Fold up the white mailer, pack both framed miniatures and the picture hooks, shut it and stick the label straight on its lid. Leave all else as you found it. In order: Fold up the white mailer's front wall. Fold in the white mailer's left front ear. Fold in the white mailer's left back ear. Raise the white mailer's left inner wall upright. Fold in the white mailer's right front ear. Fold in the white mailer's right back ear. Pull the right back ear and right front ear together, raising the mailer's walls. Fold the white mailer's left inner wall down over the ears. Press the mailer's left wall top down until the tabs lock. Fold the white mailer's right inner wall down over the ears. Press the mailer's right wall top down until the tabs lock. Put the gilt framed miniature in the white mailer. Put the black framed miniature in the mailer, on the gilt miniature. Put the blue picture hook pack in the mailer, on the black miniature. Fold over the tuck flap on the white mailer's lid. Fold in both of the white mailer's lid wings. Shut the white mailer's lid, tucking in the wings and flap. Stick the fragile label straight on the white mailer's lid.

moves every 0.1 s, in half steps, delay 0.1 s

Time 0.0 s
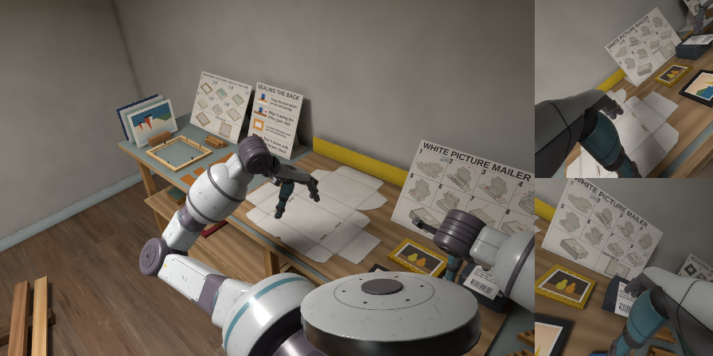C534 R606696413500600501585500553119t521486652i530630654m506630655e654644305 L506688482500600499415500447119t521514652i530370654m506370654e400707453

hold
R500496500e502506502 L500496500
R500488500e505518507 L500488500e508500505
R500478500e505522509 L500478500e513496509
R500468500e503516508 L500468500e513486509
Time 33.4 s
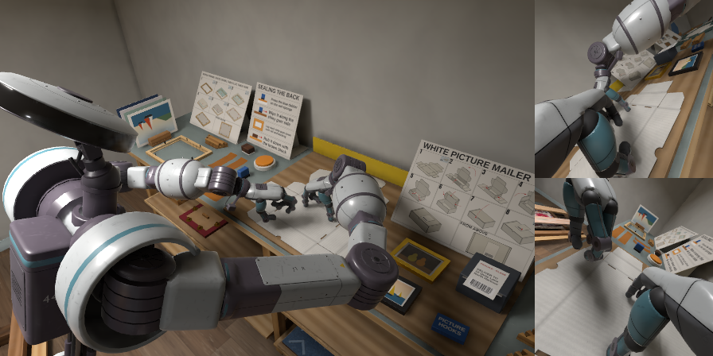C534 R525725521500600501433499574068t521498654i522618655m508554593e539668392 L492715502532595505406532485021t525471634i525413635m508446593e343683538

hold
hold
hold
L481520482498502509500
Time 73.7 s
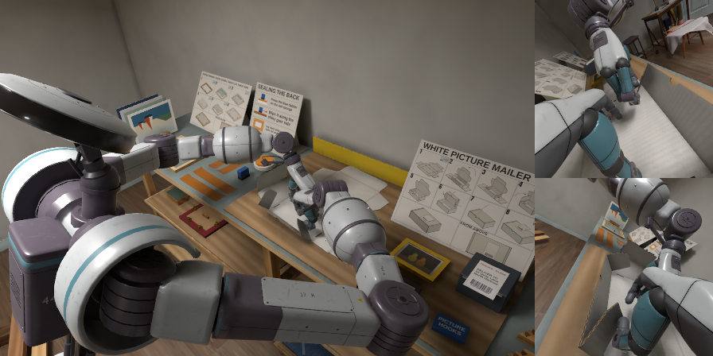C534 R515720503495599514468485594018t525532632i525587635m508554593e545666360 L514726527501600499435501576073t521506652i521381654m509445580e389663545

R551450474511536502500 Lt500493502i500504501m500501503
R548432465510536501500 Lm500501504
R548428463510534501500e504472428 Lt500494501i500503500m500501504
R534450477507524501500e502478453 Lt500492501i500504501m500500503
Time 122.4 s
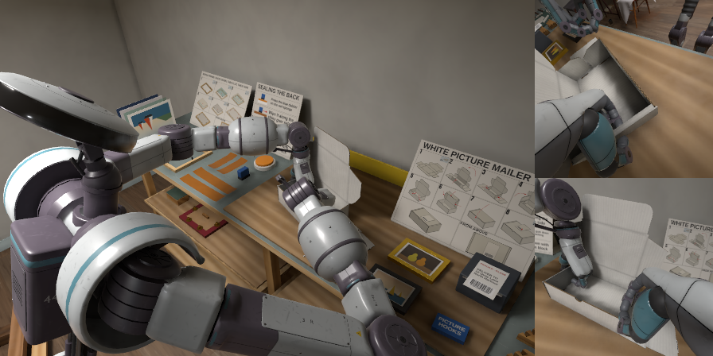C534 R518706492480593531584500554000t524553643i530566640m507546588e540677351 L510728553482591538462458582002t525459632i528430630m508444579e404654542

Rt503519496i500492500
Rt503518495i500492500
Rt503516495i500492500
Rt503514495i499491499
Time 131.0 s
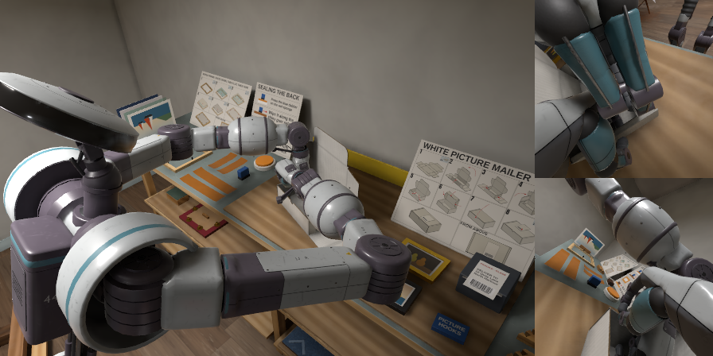C534 R496705545494583556466446577000t522554651i530565646m507546588e544657388 L509729553482591538462458583003t523461633i528430632m508445582e404654543

R493510513
R498520509
R502520504
R502522504
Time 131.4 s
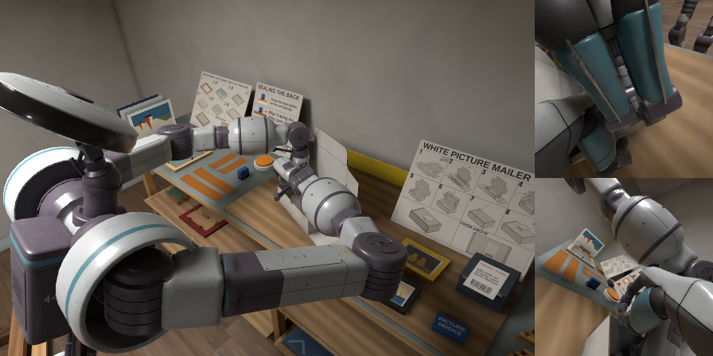C534 R495705547494583556466446577000t521554650i530565646m507546588e543658390 L509729553482591538462458583003t523461633i528430632m508445582e404654542

hold
hold
hold
R500524508
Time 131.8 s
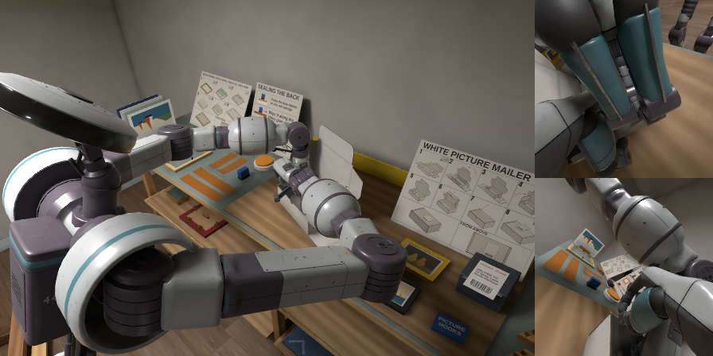C534 R495706547494583556466445577000t521555650i530565646m507546588e543658389 L509729553482591538462458583003t523461633i528430632m508445582e404654542

R500528511
R500532511
R499536513
R499540513
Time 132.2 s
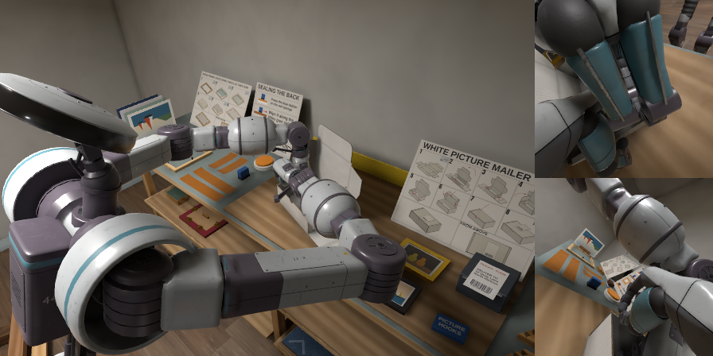C534 R494706547494582556466445576000t520556649i530566647m507546588e542659390 L509728553483591538462459583004t523462634i528430632m508445582e404654542

R501542514
R501542514t508514495
Rt511515494 Lt502494498i499496503
Rt512514495
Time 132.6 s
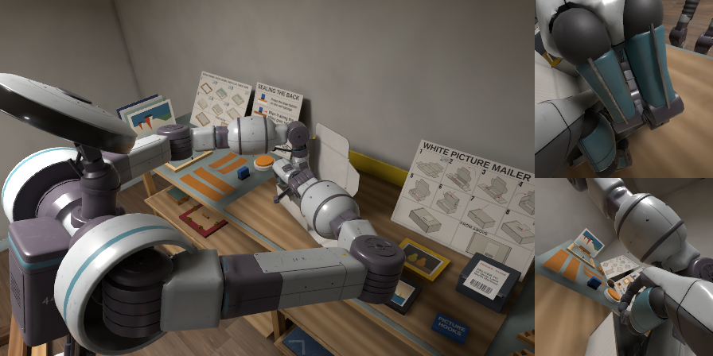C534 R494707548494582557466445576000t520559648i531568647m507546588e542660390 L509728553483591537462459583005t523463635i528431632m508445582e404654542

Rt514513495
Rt515513495
Rt510514494
Rt508514494
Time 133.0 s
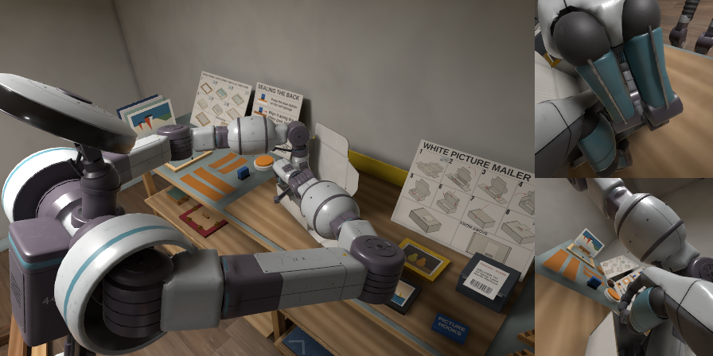C534 R494707548494582557466445576000t521559648i531568647m507546589e542660390 L509728553483591537462459583005t523463635i528431632m508445582e404654542

Rt507514494
R502534510t508514494
R503522506t510513495
R504512504t512513495
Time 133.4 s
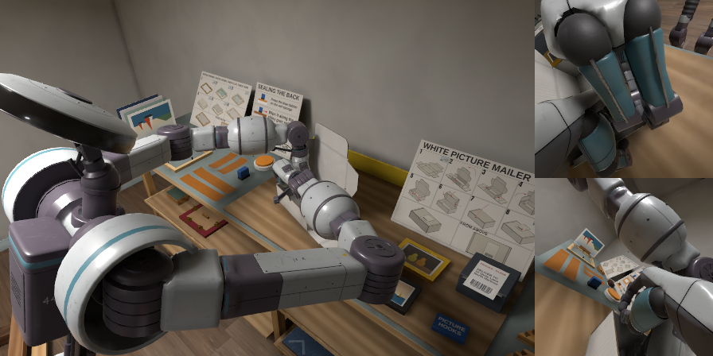C534 R494707547494582557466445576000t520559649i531568647m507546589e542660390 L509728553483591537462459583004t523462635i528431632m508445582e404654542

R504500501t514513494
R506490497t509515494
R507478490t507516493
R509472484t506517493
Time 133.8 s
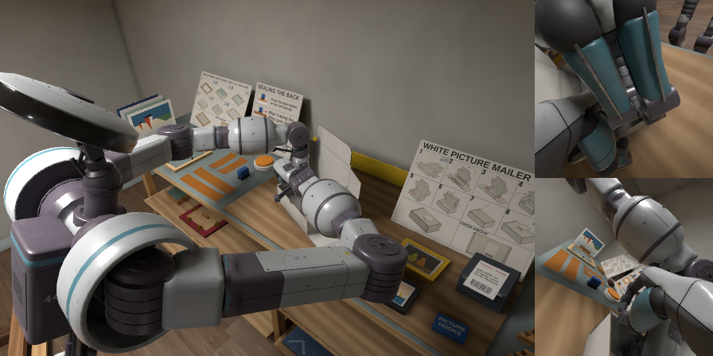C534 R495704546494583556466446577000t521556650i531566647m507546588e544658388 L509729553483591537462459583003t524461634i528430632m508445583e404654543

R508482488
hold
hold
hold
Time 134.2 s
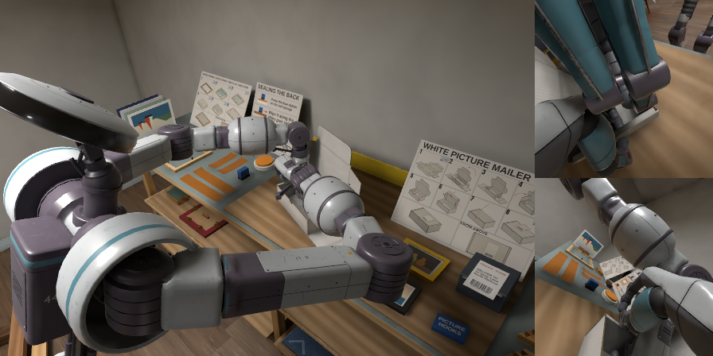C534 R496702544494583556466446577000t521556650i531566647m507546588e545656387 L509729553482591538462458583003t524461634i528430633m508445583e404654543

hold
R513478477t504488501i496513502m501508504 Lt501495498i500499501m500501501
R525454452t502464497i493532496 Lt502489495i501505498
R538444438494496500500t502465488i495527490e529418445 Lt502482491i502511494
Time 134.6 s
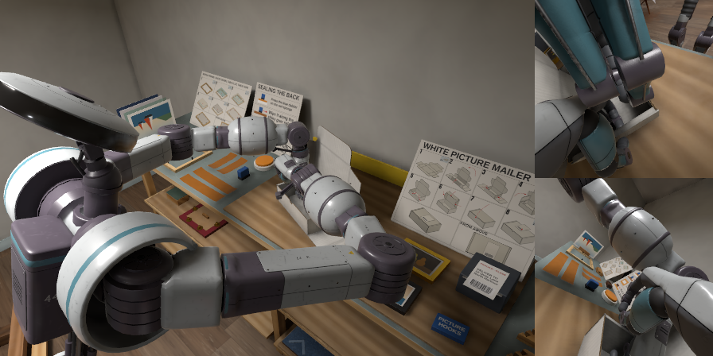C534 R498697540495583556466446577001t524544651i527579647m508552591e547652382 L509729553483591538462459583003t524460634i528430632m508445583e404654543

R541458435489492500500t500478482i498512488e526408448 Lt502479490i502513493m500500498
R540472445483490501500t500494486i500502493e518424460 Lt503477489i503514492m500499497
R533492455480490501500t500502494i499500500e509464470 Li503514493
R530496462480488501500t500507498i499499502m500500499 Lm500500497
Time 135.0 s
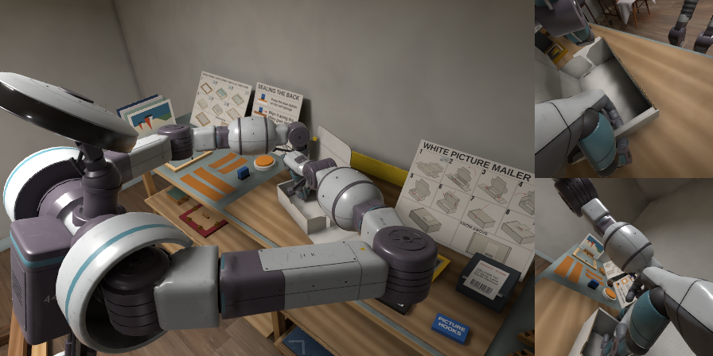C534 R506690527492588547461453580029t524524633i525593636m508554592e551638373 L509729553483591537462459583002t524460634i528431632m508444581e404654542

R536500457479486499500t501502500i500498499m500500501 L496512502503496500500
R547498446473484500500t501503499i501496497m500500499 L486508501503490500500
R557498433470482500500t500499500i500502499m500500501e504492472 L476506497501484501500
R565494426473484500500i500499500e504488463 L469506496501482501500
